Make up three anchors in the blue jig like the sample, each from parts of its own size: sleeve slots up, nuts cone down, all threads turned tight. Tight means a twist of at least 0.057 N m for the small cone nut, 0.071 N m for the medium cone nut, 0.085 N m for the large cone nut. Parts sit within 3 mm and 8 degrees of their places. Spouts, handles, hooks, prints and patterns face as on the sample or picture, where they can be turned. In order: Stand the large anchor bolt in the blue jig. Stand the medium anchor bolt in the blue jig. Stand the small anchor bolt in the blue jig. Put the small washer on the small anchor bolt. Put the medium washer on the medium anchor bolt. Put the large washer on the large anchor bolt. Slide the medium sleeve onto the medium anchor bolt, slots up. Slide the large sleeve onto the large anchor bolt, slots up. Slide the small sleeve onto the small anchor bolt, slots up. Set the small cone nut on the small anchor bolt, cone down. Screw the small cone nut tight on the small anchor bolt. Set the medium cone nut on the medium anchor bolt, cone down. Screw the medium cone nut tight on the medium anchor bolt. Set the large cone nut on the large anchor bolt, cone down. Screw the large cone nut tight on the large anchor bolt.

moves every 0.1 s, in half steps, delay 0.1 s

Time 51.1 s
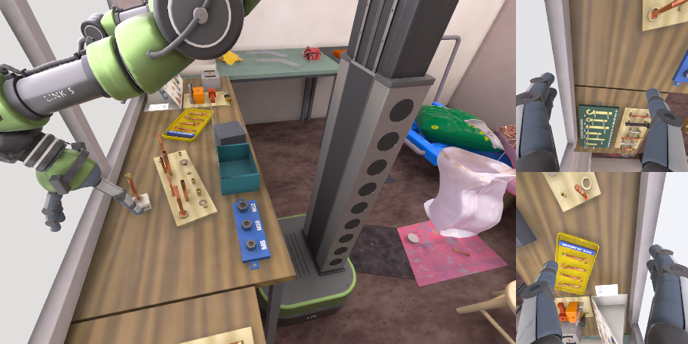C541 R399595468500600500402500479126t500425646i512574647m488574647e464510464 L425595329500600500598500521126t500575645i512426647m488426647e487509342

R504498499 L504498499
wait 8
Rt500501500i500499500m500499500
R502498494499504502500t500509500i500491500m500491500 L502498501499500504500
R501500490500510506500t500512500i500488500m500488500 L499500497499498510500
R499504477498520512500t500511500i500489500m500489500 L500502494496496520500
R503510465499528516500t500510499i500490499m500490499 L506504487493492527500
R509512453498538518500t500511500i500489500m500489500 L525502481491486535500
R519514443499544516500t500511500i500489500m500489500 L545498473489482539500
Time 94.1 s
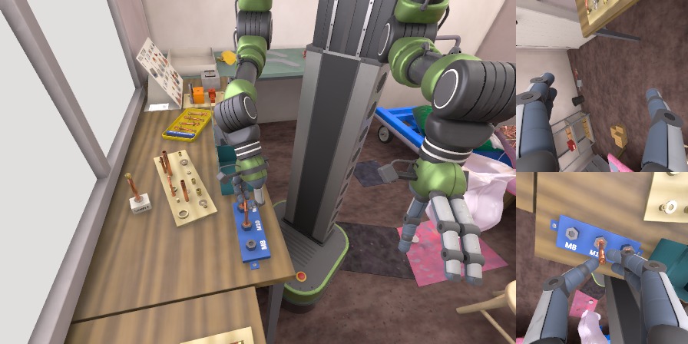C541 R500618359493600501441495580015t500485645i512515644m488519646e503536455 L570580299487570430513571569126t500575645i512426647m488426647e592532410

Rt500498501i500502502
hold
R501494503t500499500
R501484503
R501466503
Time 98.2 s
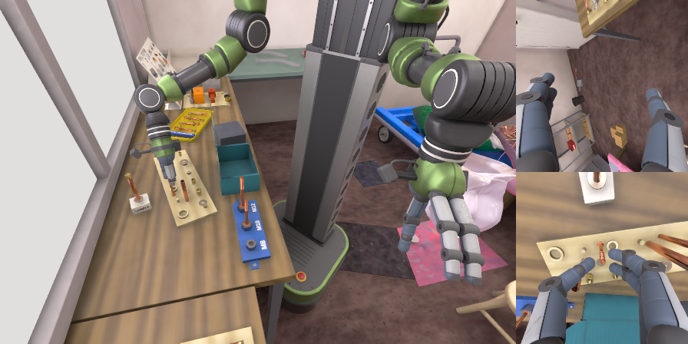C541 R438626391494600504456494590019t500481646i512517647m488517646e498536452 L570580299487570430513571569126t500575645i512426647m488426647e592532410

hold
Rt500505500i500492497
R502498501t500507499i500493497
Ri500494498
Ri500494498
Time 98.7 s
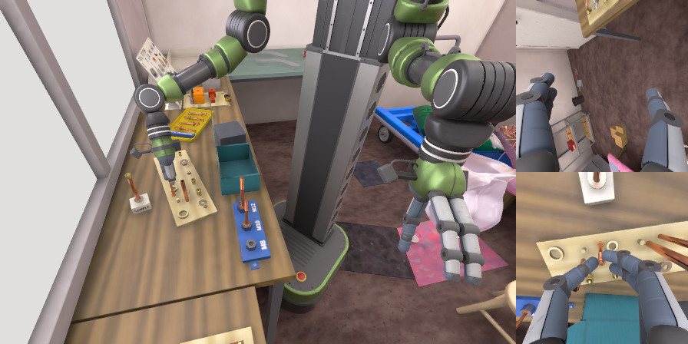C541 R438626391494600504456494590007t500489646i512508643m488517646e498536452 L569580299487570430513571569126t500575645i512426647m488426647e592532410

Rt500504499i500494498
Rt500505499
Rt500507498
Rt500507498
Rt500508497
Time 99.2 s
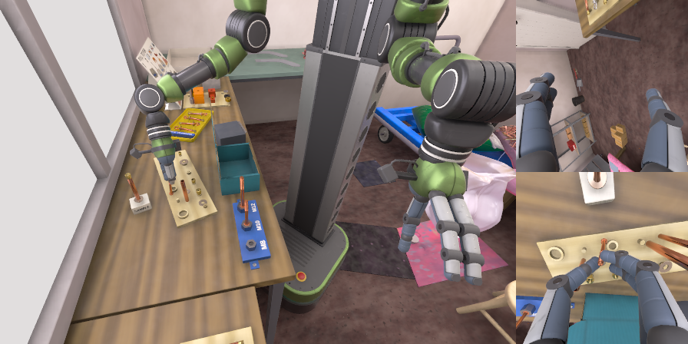C541 R438626391494600504456494590005t500490646i512507643m488517646e498536452 L569580299487570430513571569126t500575645i512426647m488426647e592532410

hold
hold
R501488503
R501476503
R501466503
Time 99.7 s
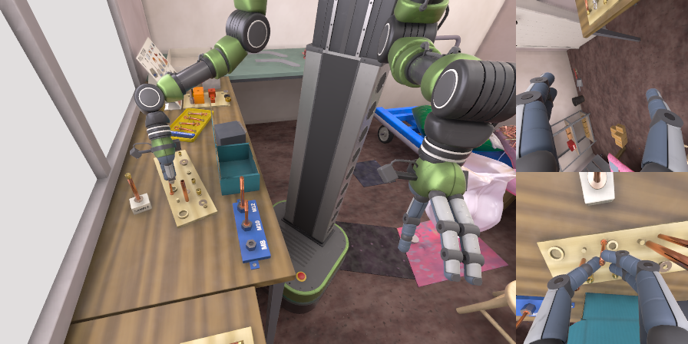C541 R438625391494600504456494590004t500492646i512507643m488517646e498536452 L569580299487570430513571569126t500575645i512426647m488426647e592532410

R502464501
R502472501
hold
hold
hold
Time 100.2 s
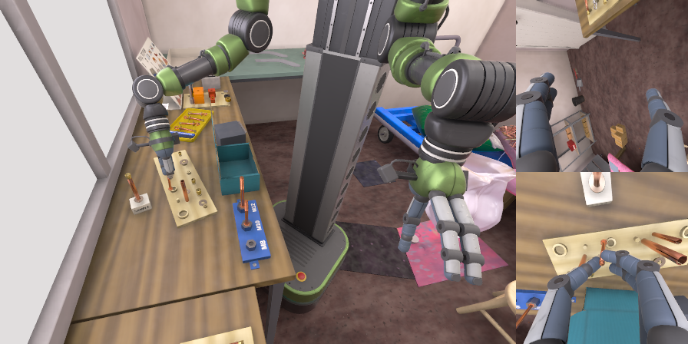C541 R438621391494600504456494590004t500492646i512507643m488517646e500536453 L570580299487570430513571569126t500575645i512426647m488426647e592532410

hold
R502486501
R506474496500498500500
R518466478498492499500
R535466457499484497500
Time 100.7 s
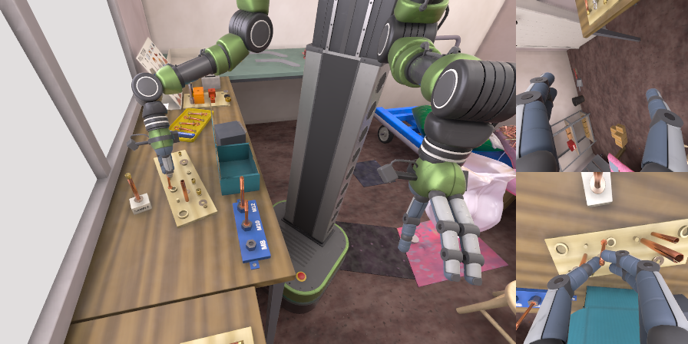C541 R439618390494600503455494589004t500492646i512507643m488517646e500536453 L569580299487570430513571569126t500575645i512426647m488426647e592532410

R557474430499476497500
R575484407497468495500
R588492392497462495500
R595494386498460493500
R602496389498458493500
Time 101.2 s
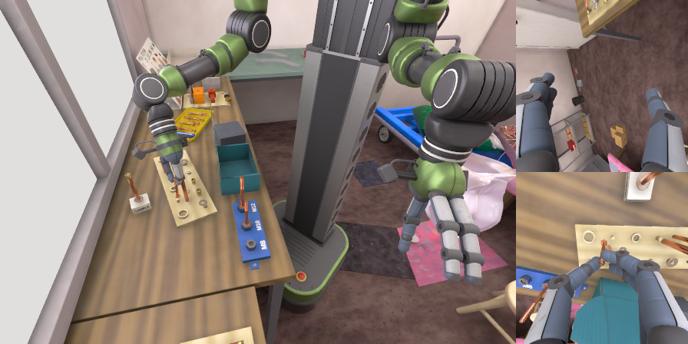C541 R452615373496600502438496578004t500492646i512507643m488517646e497536449 L570580299487570430513571569126t500575645i512426647m488426647e592532410

R607494394498458493500
R616494404496456492500
R624494413496456492500
R632494426499454491500
R639496437499454491500
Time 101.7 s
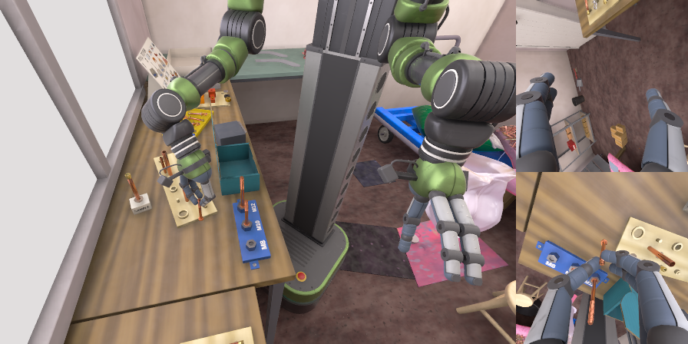C541 R474614354500600500418500557004t500492646i512507643m488517646e495535439 L570580299487570430513571569126t500575645i512426647m488426647e592532411

R640496446499454491500
R638498453499454491500
R618510463501462492500
R592524471500470494500
R558536484501480496500
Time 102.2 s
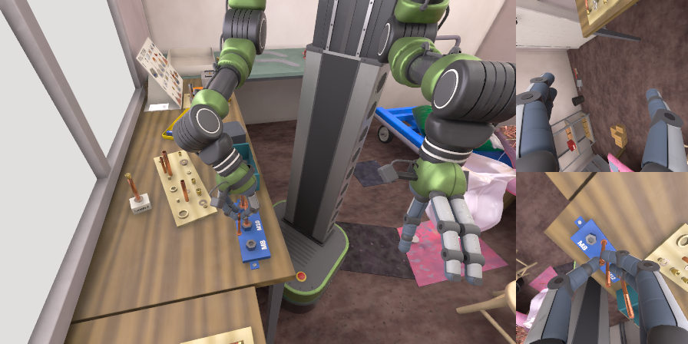C541 R499615345505600501405504532004t500492646i512507643m488517646e497533430 L570581299487571430513571569126t500575645i512426647m488426647e592532411

R532536492
R513528498
hold
hold
hold
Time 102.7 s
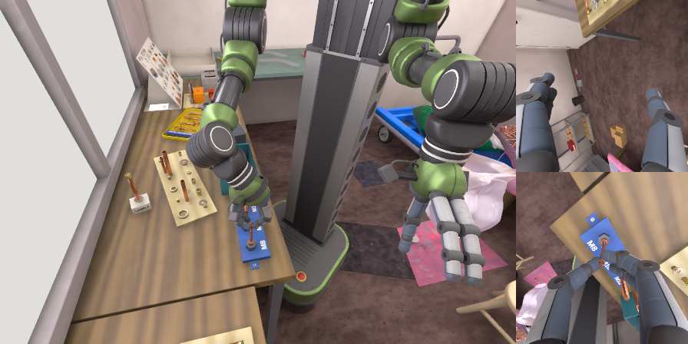C541 R503620343505600502404505528004t500492646i512507643m488517646e497531425 L570581299487571430513571569126t500575645i512426647m488426647e592532411

R499498502498500499500
hold
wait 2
R501500503
R501502504500502500500
R501504504
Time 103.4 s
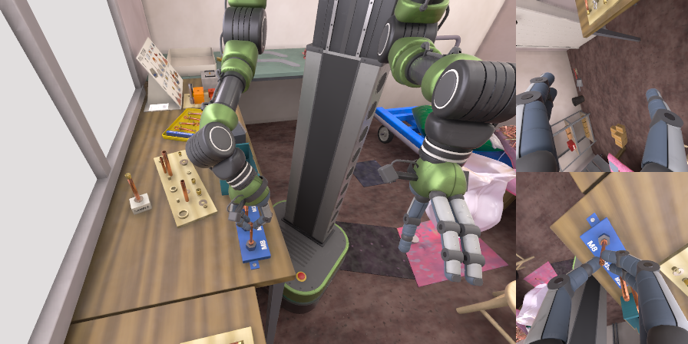C541 R502620343506600501404505528004t500492646i512507643m488517646e497531425 L570581299487571430513571569126t500575645i512426647m488426647e592532411

R501506503
R501508503
R499510502
R499512502
R499510502
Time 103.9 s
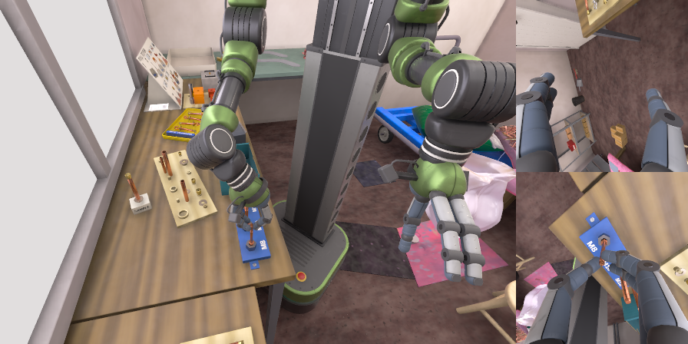C541 R503622343506600501404505528004t500492646i512507643m488517646e497531425 L570580299487570430513571569126t500575645i512426647m488426647e592532411

R501498503
R501496504
hold
hold
hold
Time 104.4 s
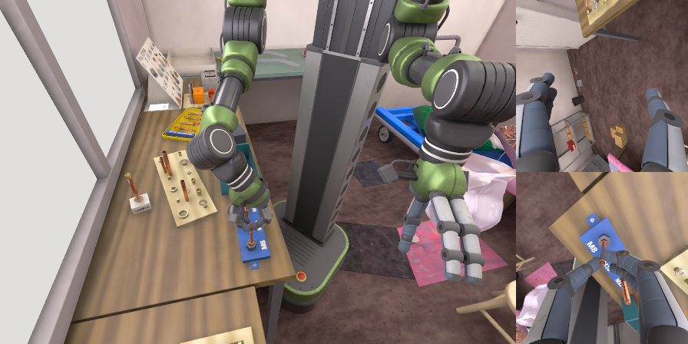C541 R502622343506600502404505528004t500492645i512508643m488517646e497531425 L570581299487571430513571569126t500575645i512426647m488426647e592532410

hold
R501500503500502500500
R501500503500506500500
R501500503500512500500
R501500503500516500500
R501500503500518500500
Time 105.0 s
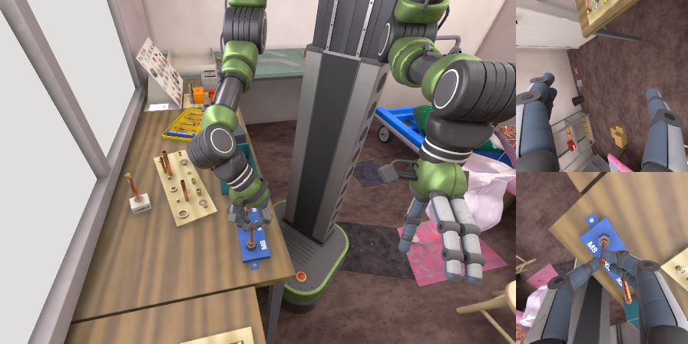C541 R503622343506600501406505533004t500492645i512508643m488517646e497532426 L570581299487570430513571569126t500575645i512426647m488426647e592532411

R502500501500518500500
R501500503500516500500
hold
R499500502
hold
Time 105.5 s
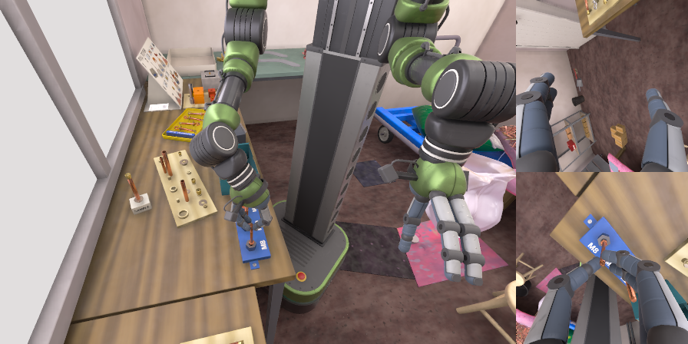C541 R503622344506600501409505541004t500492645i512508643m488517646e498532428 L570581299487570430513571569126t500575645i512426647m488426647e592532411

hold
R499496502
R501494503
hold
hold
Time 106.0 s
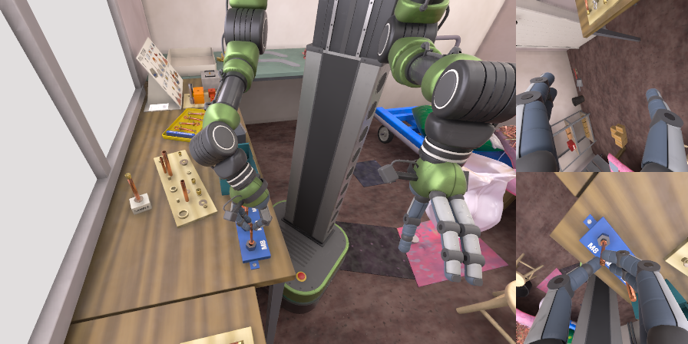C541 R503621343506600501409505542004t500492645i512508643m488517646e498532428 L570581299487571430513571569126t500575645i512426647m488426647e592532411

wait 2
R499498502
R498498499500494500500
R496498499500488500500
R498500499500488500500
R498502499
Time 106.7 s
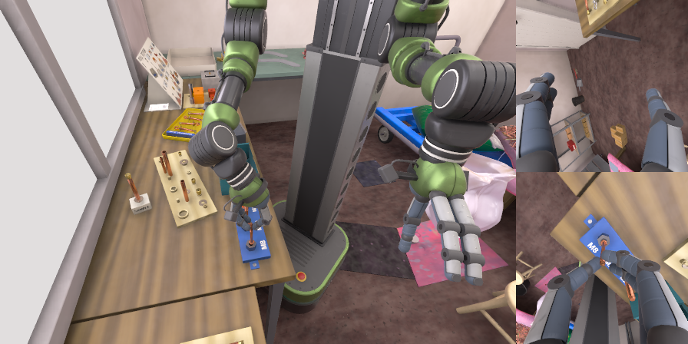C541 R502621343506600501408505538004t500492645i512508643m488517646e497532427 L570581299487570430513571569126t500575645i512426647m488426647e592532411

R499508502
R499510502
R499512502
hold
hold
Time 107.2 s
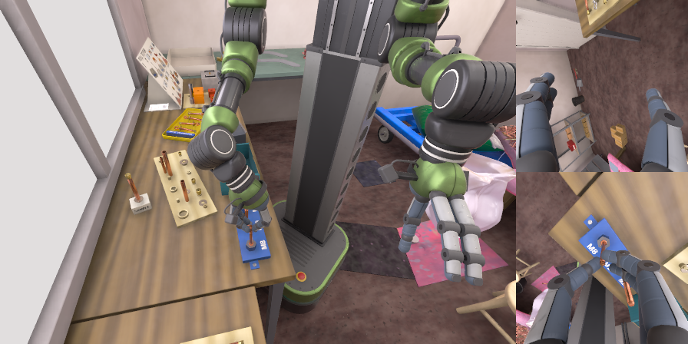C541 R502623343506600502407505536004t500492645i512508643m488517646e497531425 L570580299487570430513571569126t500575645i512426647m488426647e592532411

R501498503
hold
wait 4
Rt500499500i500495498
Ri500498499
Ri500501500m500501500
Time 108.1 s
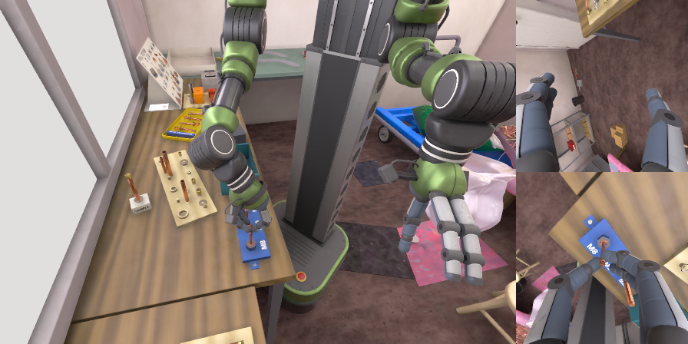C541 R502623343506600501407505536005t500491646i512507643m488517646e497531426 L570580299487570430513571569126t500575645i512426647m488426647e592532411

Rt500500499i500503500m500502500
Rt500498499i500504500m500504500
Rt500496500i500505501m500505500
Rt500490500i500509502
Ri500507502m500501500
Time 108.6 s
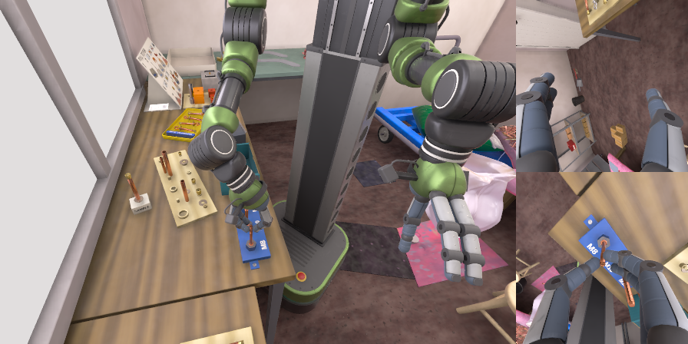C541 R502623343506600502407505536012t500488645i512512643m488521646e497531426 L570581299487571430513571569126t500575645i512426647m488426647e592532411

Ri500505502m500498500
Ri500502502m500496500
hold
Ri500501501
R501498504
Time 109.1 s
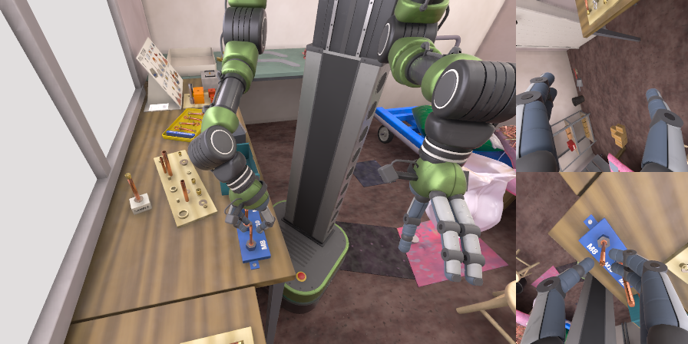C541 R502623343506600501407505536022t500480645i512518646m488519646e497531426 L570581299487571430513571569126t500575645i512426647m488426647e592532411

hold
R503498505
R501488504
R501474503
R496454505500498500500
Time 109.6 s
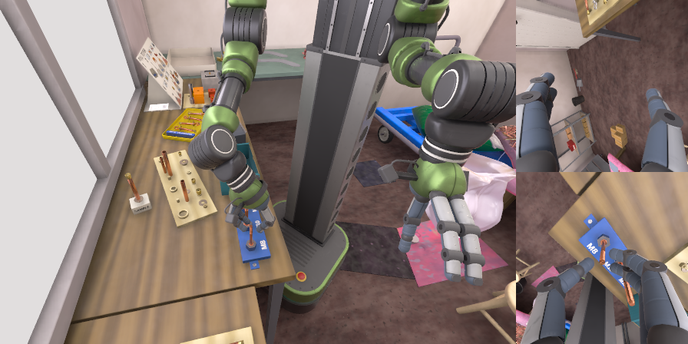C541 R503622343506600501407505537022t500480645i512518646m488518646e497532427 L570581299487571430513571569126t500575645i512426647m488426647e592532411

R489440507499496502500
R465444518499488504500
R437458532501480504500
R405472546502470507500
R384478556501462509500
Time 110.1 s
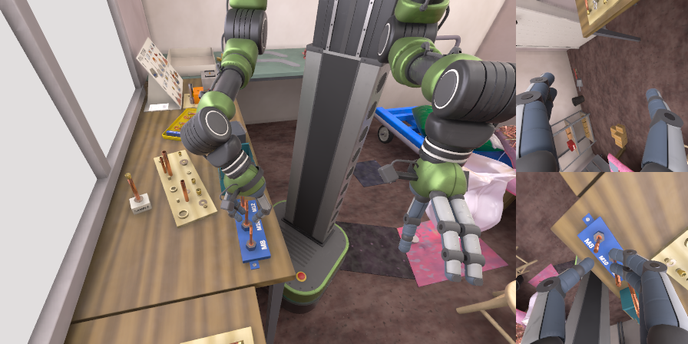C541 R497613346504600501405503530022t500480645i512518646m488518646e497533431 L570581299487570430513571569126t500575645i512426647m488426647e592532411

R370482566501458511500
R368484574501456511500
R370488585500454513500
R374494593500452513500
R382500602500450513500
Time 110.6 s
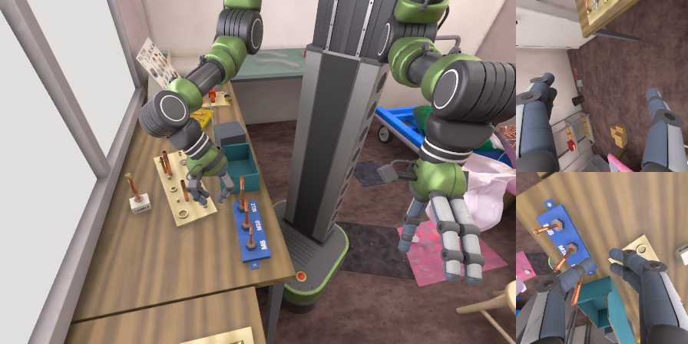C541 R472610359497600501400497503022t500480645i512518646m488518646e493534435 L570581299487571430513571569126t500575645i512426647m488426647e592532411

R388504608499450515500
R394510615499450515500
R400516616497450514500
R413528608499448510500
R431546599499448504500
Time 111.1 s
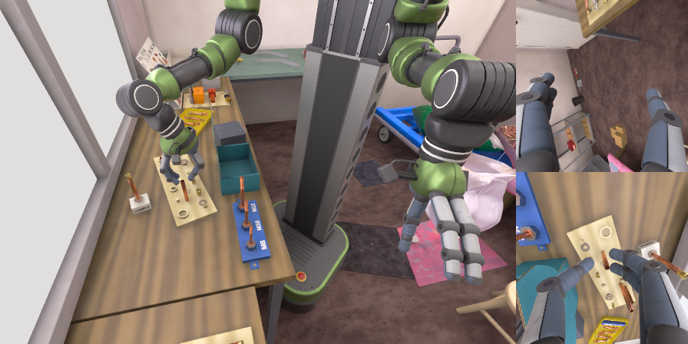C541 R450612379489599497405488471022t500480645i512519646m488518646e492535443 L570580299487570430513571569126t500575645i512426647m488426647e592532411

R459568579504448495500
R482586559506450489500
R501596540509454484500
R511596529511458485500
R515582520511468487500
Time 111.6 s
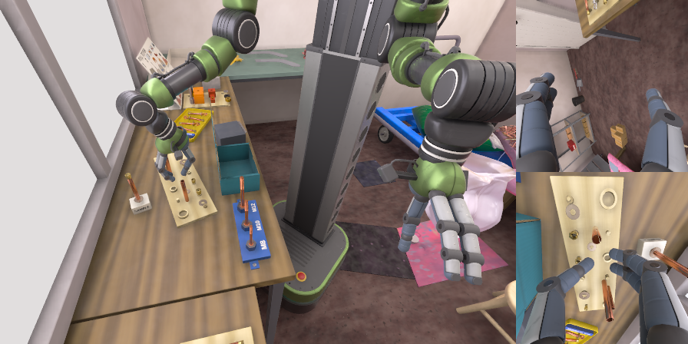C541 R444626392495600496419494441022t500480645i512519646m488518646e487534439 L570580299487570430513571569126t500575645i512426647m488426647e592532410

R513564513507478492500
R508540507
hold
hold
hold
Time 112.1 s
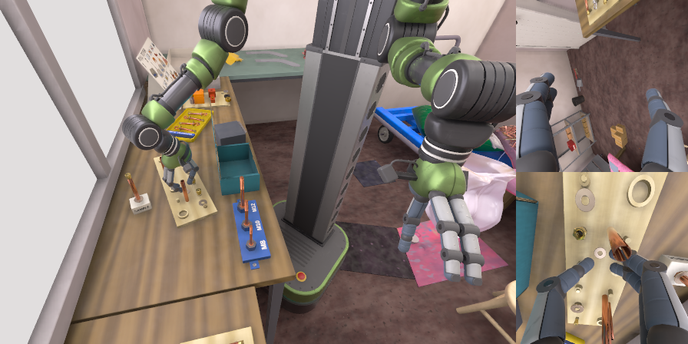C541 R446636394500600499427500432022t500480645i512519646m488518646e482532434 L570580299487570430513571569126t500575645i512426647m488426647e592532411

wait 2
R502500501
R501506503
R503510503
R503514503
R503514503
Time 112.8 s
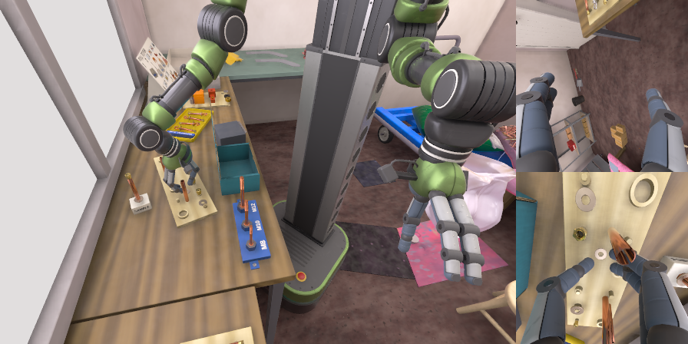C541 R446638394500600499427500432022t500480645i512519646m488518646e481531433 L570580299487570430513571569126t500575645i512426647m488426647e592532411

R502514501
R502516501
R502516501
R503516503
hold
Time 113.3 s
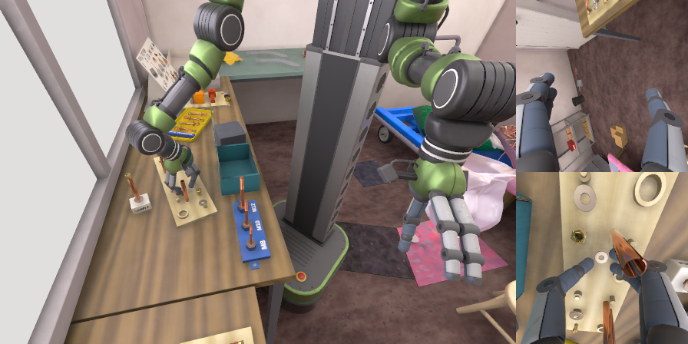C541 R446641394500600500427500432022t500480645i512519646m488518646e479530431 L570580299487570430513571569126t500575645i512426647m488426647e592532411

R502506501
R502498501
hold
hold
hold
hold
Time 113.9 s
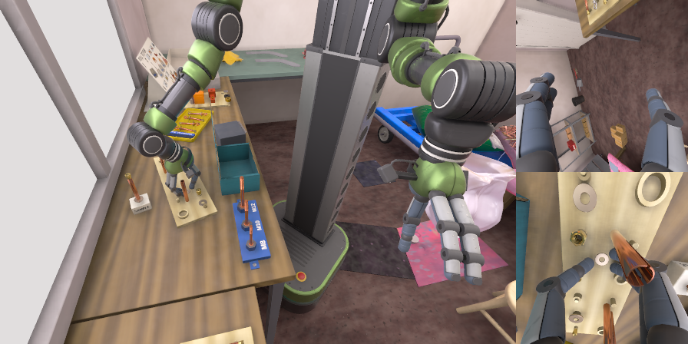C541 R446641394500600500427500432022t500480645i512519646m488518646e479530430 L569580299487570430513571569126t500575645i512426647m488426647e592532411

hold
Rt500501500i500499500
R499500502t500504500i500495500m500496500
hold
Rt500504500i500495500
Rt500504500i500495500m500496500
Rt500504500i500495500m500496500
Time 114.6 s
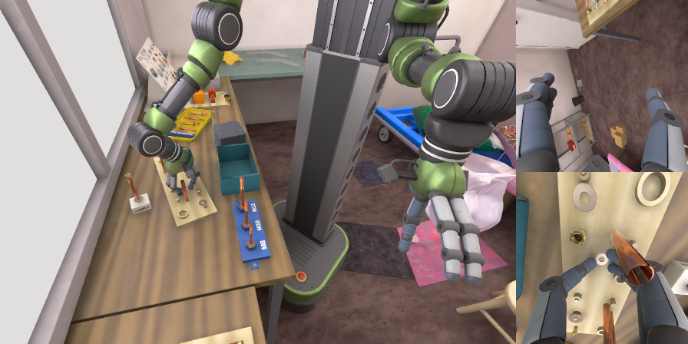C541 R446642394500600500427500432013t500484645i512513647m488514646e479530430 L570580299487570430513571569126t500575645i512426647m488426647e592532411

Rt500504500i500495500m500496500
Rt500504500i500495500m500496500
Rt500504500i500495500m500496500
Rt500504500i500495500m500496500
Rt500499500i500500499m500496500
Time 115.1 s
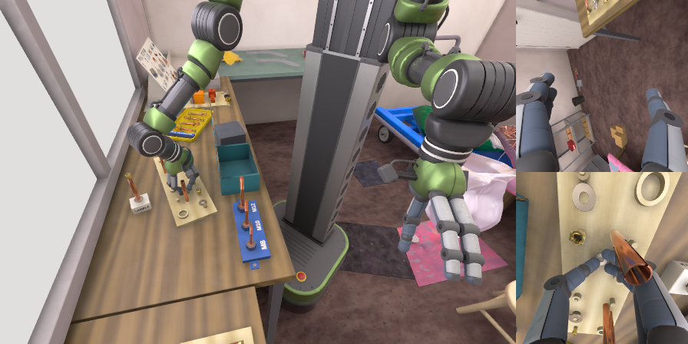C541 R446641394500600499427500432003t500488646i512508647m488509646e479530430 L570580299487570430513571569126t500575645i512426647m488426647e592532411

Ri500500499m500496500
R501502503502500501500t500503499i500497499m500499500
R501500503t500506498i500494498m500498498
Rt500507498m500497498
Ri500494498
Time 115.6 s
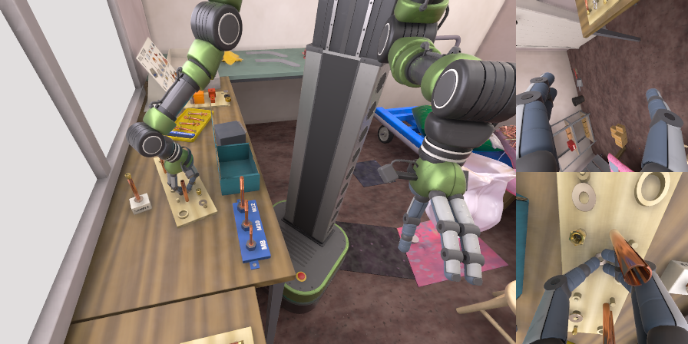C541 R446641394500600500427500432003t500488645i512508647m488508646e479530430 L570580299487570430513571569126t500575645i512426647m488426647e592532411

hold
hold
R501488503494500506500
R503472503488500511500
R503440503484500518500
R505406504480500521500
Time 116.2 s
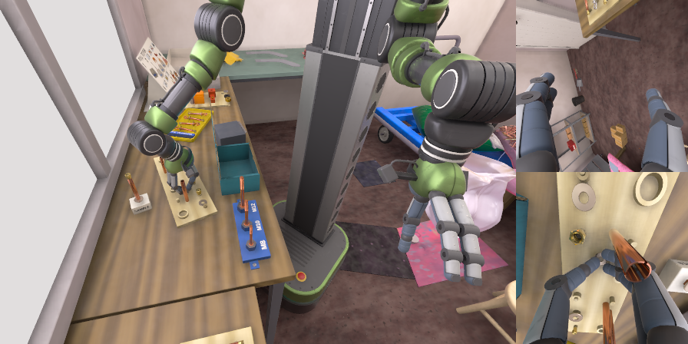C541 R446640394497600497427496432003t500489646i512508647m488508646e485533437 L569581299487571430513571569126t500575645i512426647m488426647e592532411

R504376506480500523500
R506358506477500524500
R508348501477502524500
R513348492477506524500
R525360468479514525500
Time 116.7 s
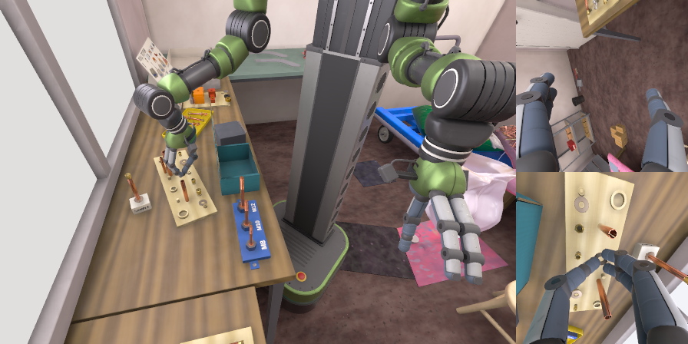C541 R446616394482597483429475434002t500489646i512508647m488508646e502536455 L570580300487570430513571569126t500575645i512426647m488426647e592532410

R540378444480522523500
R558412416489532513500
R570448392497540501500
R578482379506546487500
R580506373509548478500
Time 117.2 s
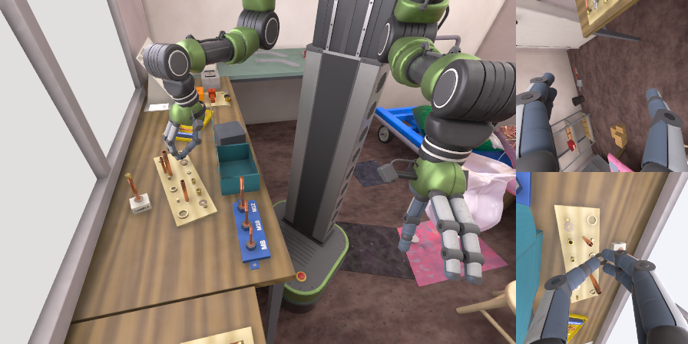C541 R455597381468593480422463450002t500489646i512508647m488508646e503536455 L570580300487570430513571569126t500575645i512426647m488426647e592532410

R586520375511550472500
R592526383511550468500
R597528397509552467500
R602528410507552466500
R606528423503552465500
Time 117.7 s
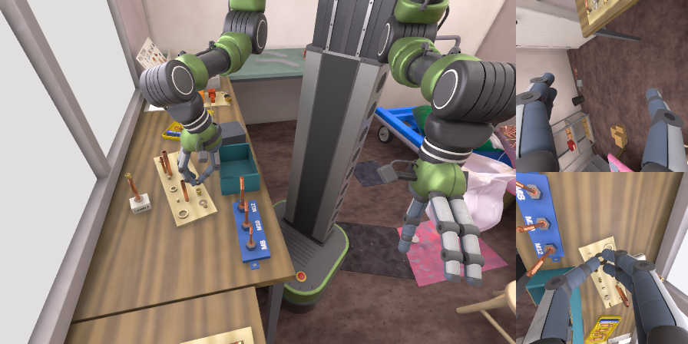C541 R472601359481598496405481477002t500489646i512508647m488508646e496534436 L569581299487571430513571569126t500575645i512426647m488426647e592532411

R609528433501552466500
R612530442499552472500
R610532448498552480500
R599540455497546489500
R582550464498538493500
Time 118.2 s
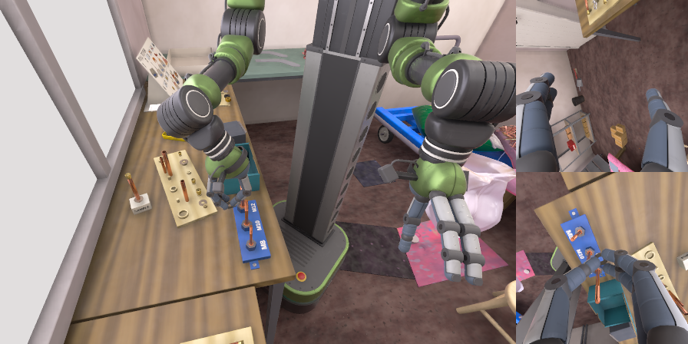C541 R493607346498600500401498511002t500489646i512508647m488508646e497533430 L570581299487571430513571569126t500575645i512426647m488426647e592532411

R554552478499526497500
R531548489
R512534496
hold
hold
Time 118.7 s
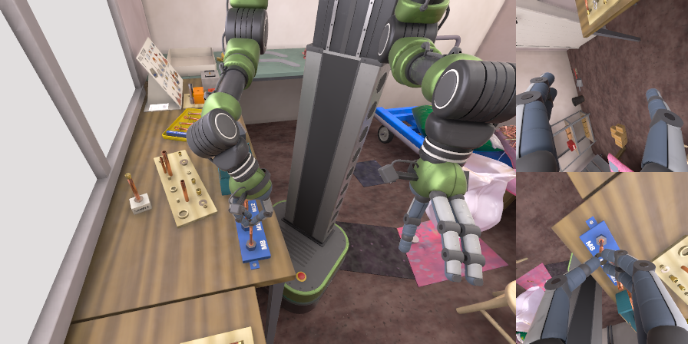C541 R502615342500600500403500525002t500489646i512508647m488508646e498532427 L570581299487571430513571569126t500575645i512426647m488426647e592532411

hold
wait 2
R499500504
R498502506
R498504506
R499506504
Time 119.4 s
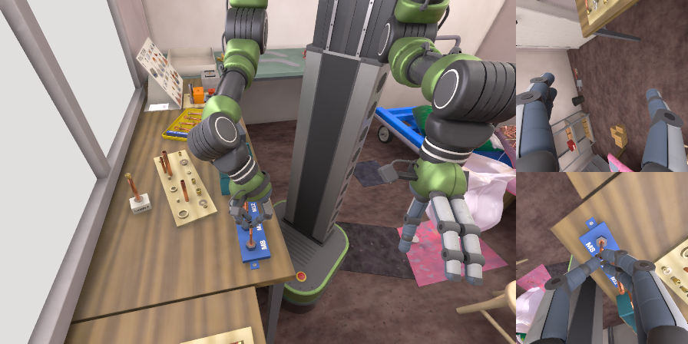C541 R501616342500600500403500525002t500489646i512508647m488508646e498532427 L570581299487571430513571569126t500575645i512426647m488426647e592532411

R499508504
R499510502
R501512503
R501514503
hold
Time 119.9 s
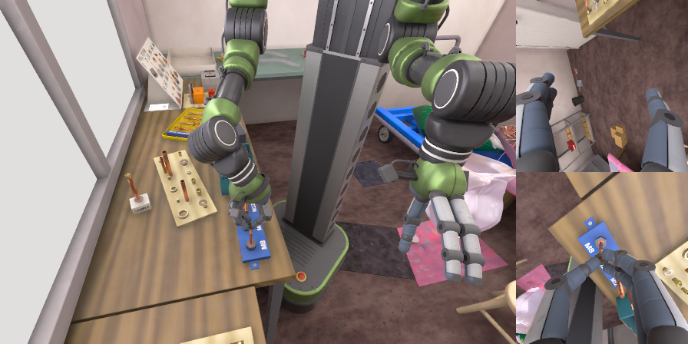C541 R501619342500600500403500525002t500489646i512508647m488508646e498532426 L570581299487571430513571569126t500575645i512426647m488426647e592532411

hold
hold
hold
R499512502t500506498m500497499
R499524502t500505498m500498499
R499542502
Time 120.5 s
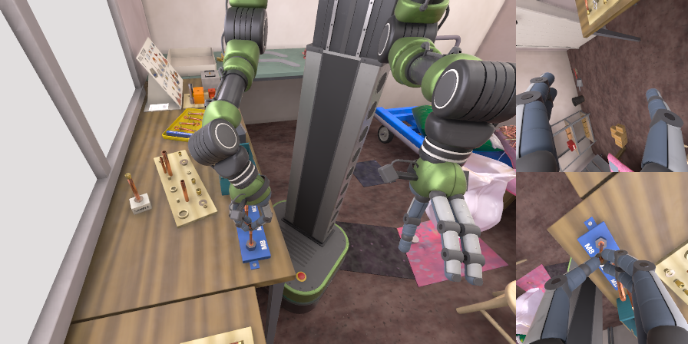C541 R501620342500600500403500525002t500489646i512508647m488508646e498531426 L570580299487570430513571569126t500575645i512426647m488426647e592532411

R501560503i500494498
R502570501
R502574501t500504499
R502564501i500495498
R501550503
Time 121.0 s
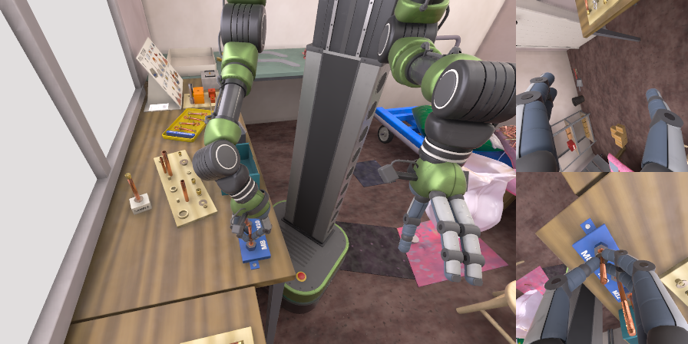C541 R502633342500600500403500525003t500489645i512508648m488509647e496528417 L570581299487571430513571569126t500575645i512426647m488426647e592532411

R501530504
hold
R499506502
hold
hold
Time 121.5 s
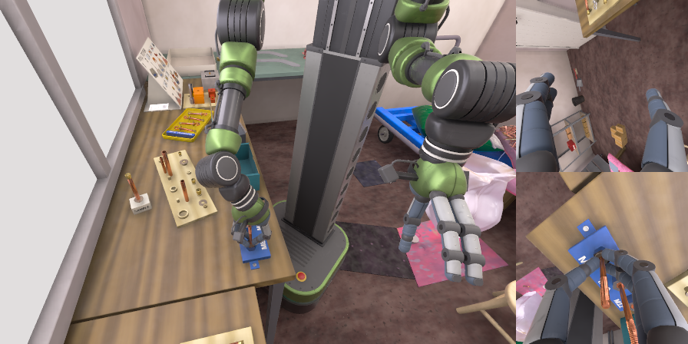C541 R502637342500600500403500525003t500489646i512508648m488509646e496526412 L570580299487570430513571569126t500575645i512426647m488426647e592532411

hold
Rt500503499m500498499
Rt500500499i500499498m500501499
Rt500493500i500507499m500508500
Rt500489500i500512499m500512500
